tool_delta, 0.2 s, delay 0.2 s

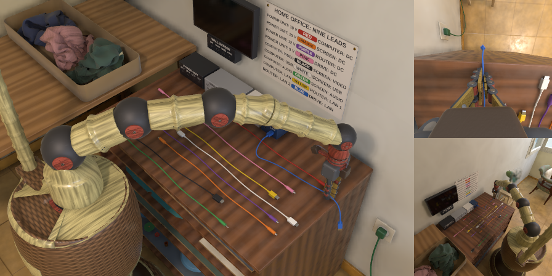R 383 1345 1049, 0 100 0, -68 0 -74, 2. Base. Camera 2063, -2 71 70, 100 2 0

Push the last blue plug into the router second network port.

R499500482500500500498 B500500500
